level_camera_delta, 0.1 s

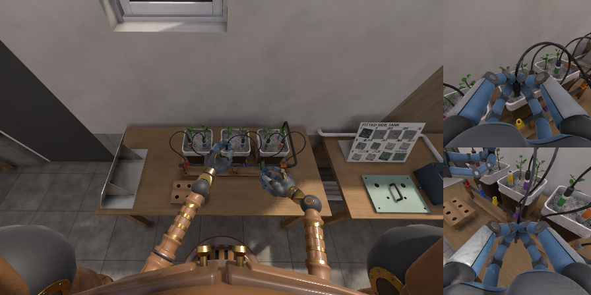R 221 895 414, -51 47 72, 79 59 18, 5, tips 0 -9 177, 11 4 178, 2 16 175, -13 -4 174. L 30 811 531, 43 16 89, 73 -63 -24, 17, tips 0 12 178, 15 -3 178, 2 -24 178, -22 1 177. Base. Head 0 57. Camera 1116, 0 84 54, 100 0 0

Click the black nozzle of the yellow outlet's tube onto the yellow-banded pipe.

R483490506506508508495t500525482i464497469m498468477r529504477 L500501531509492490485t500493496i489503494m499512495r508498496 B500500500
